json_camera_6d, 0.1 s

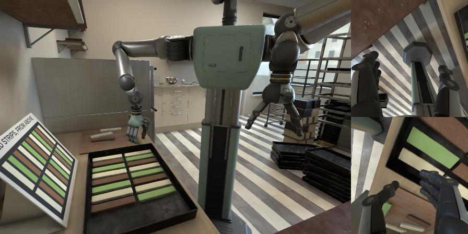R -198 119 1007, 0 93 36, -54 31 -78, 46, tips 0 -32 145, 23 31 147, 0 31 146, -23 31 146. L 325 34 620, -1 96 27, -96 -9 25, 126, tips 0 76 145, 23 -74 147, 0 -74 147, -23 -74 147. Base. Camera 472, 2 -96 -27
{"right": {"position": [-0.198, 0.119, 1.007], "rotation": [0.843, 0.192, -0.502, -0.537, 0.309, -0.785], "gripper": 0.046, "thumb": [0.000, -0.032, 0.145], "index": [0.023, 0.031, 0.147], "middle": [0.000, 0.031, 0.146], "ring": [-0.023, 0.031, 0.146]}, "left": {"position": [0.325, 0.034, 0.620], "rotation": [-0.268, 0.261, -0.927, -0.963, -0.087, 0.254], "gripper": 0.126, "thumb": [0.000, 0.076, 0.145], "index": [0.023, -0.074, 0.147], "middle": [0.000, -0.074, 0.147], "ring": [-0.023, -0.074, 0.147]}, "base": [0.000, 0.000, 0.000]}

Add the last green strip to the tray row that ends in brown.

{"right": {"position": [-0.217, 0.105, 1.054], "rotation": [0.766, 0.220, -0.604, -0.643, 0.269, -0.717], "gripper": 0.046, "thumb": [0.000, -0.032, 0.145], "index": [0.023, 0.031, 0.146], "middle": [0.000, 0.031, 0.146], "ring": [-0.023, 0.031, 0.146]}, "left": {"position": [0.326, 0.034, 0.620], "rotation": [-0.268, 0.261, -0.927, -0.963, -0.087, 0.254], "gripper": 0.126, "thumb": [0.000, 0.076, 0.145], "index": [0.023, -0.074, 0.147], "middle": [0.000, -0.074, 0.147], "ring": [-0.023, -0.074, 0.147]}, "base": [0.000, 0.000, 0.000]}
